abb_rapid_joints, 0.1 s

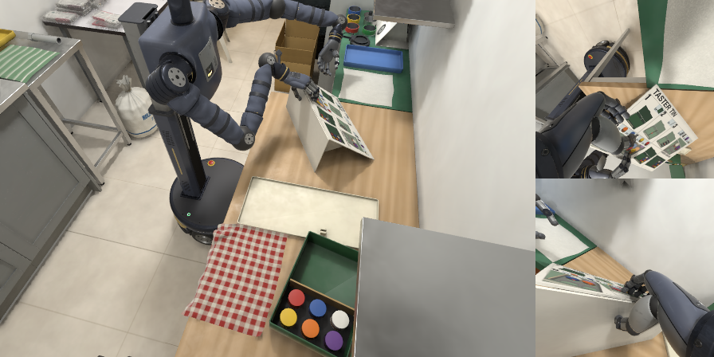R joints 39 -6 -65 107 -17 -103 58, 481 111 163, 33 1 -94, 94 3 33, 48, tips 12 20 124, 21 80 126, 4 85 125, -13 88 122, -27 84 109. L joints 70 55 -79 50 131 -94 117, 570 359 140, 28 -94 -21, 57 -2 82, 31, tips 15 -24 124, 21 -69 126, 4 -69 125, -12 -70 122, -28 -72 109. Torso joints 700. Base. Camera 559 -943 1002, -13 58 -81, 97 23 0
T_ROB_R: MoveAbsJ [39.3,-6.0,-64.6,107.2,-17.4,-103.0,58.0], vmax, fine, tool0;
T_ROB_R: g_MoveTo 47.6;
T_ROB_R: Set_thumb [11.9,19.8,123.8];
T_ROB_R: Set_index [20.8,79.8,125.6];
T_ROB_R: Set_middle [4.4,85.1,125.3];
T_ROB_R: Set_ring [-12.6,87.8,121.8];
T_ROB_R: Set_little [-27.5,83.9,109.1];
T_ROB_L: MoveAbsJ [70.4,55.4,-78.9,50.3,131.0,-93.5,116.8], vmax, fine, tool0;
T_ROB_L: g_MoveTo 30.6;
T_ROB_L: Set_thumb [14.9,-23.7,124.5];
T_ROB_L: Set_index [21.1,-69.1,125.7];
T_ROB_L: Set_middle [4.0,-69.3,125.3];
T_ROB_L: Set_ring [-12.4,-70.2,121.9];
T_ROB_L: Set_little [-28.1,-72.0,109.2];
Set_torso [699.5];
Set_base [0.0,0.0,0.0];

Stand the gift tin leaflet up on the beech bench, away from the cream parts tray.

T_ROB_R: MoveAbsJ [38.9,-6.0,-64.4,106.5,-16.9,-102.7,58.4], vmax, fine, tool0;
T_ROB_R: g_MoveTo 32.6;
T_ROB_R: Set_thumb [18.1,27.2,123.7];
T_ROB_R: Set_index [20.0,78.9,124.8];
T_ROB_R: Set_middle [4.1,79.4,124.9];
T_ROB_R: Set_ring [-12.6,85.7,121.8];
T_ROB_R: Set_little [-28.3,82.9,109.1];
T_ROB_L: MoveAbsJ [70.6,54.6,-79.1,49.0,131.5,-93.8,121.3], vmax, fine, tool0;
T_ROB_L: g_MoveTo 30.7;
T_ROB_L: Set_thumb [15.0,-23.9,123.9];
T_ROB_L: Set_index [21.0,-69.3,125.7];
T_ROB_L: Set_middle [4.4,-69.2,125.0];
T_ROB_L: Set_little [-27.8,-72.3,109.4];
